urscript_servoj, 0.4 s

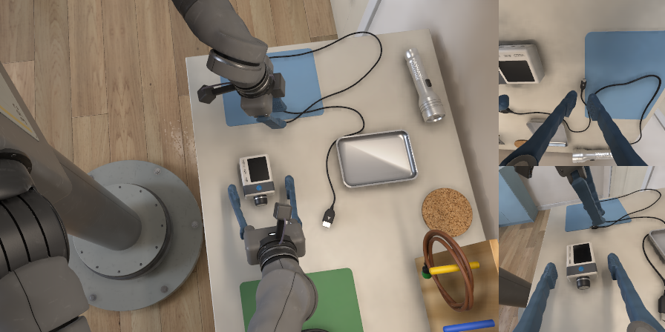R joints -40 76 6 121 130 -38 114, 366 -278 848, 33 75 -58, 91 -41 0, 95. L joints 75 0 -95 89 -146 89 31, 480 -166 844, 25 -18 -95, 59 81 0, 20. Camera 231 -434 1743, 15 22 -96, 83 -55 0
servoj([-0.6904, 1.3343, 0.1060, 2.1149, 2.2738, -0.6616, 1.9876]) # right
rq_move(60) # right
servoj([1.3075, -0.0012, -1.6571, 1.5602, -2.5564, 1.5617, 0.5390]) # left
rq_move(215) # left

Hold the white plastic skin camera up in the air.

servoj([-0.5788, 1.2993, -0.0451, 2.0788, 2.2457, -0.6453, 1.9489]) # right
servoj([1.2902, -0.0109, -1.7068, 1.5276, -2.5495, 1.4957, 0.5809]) # left
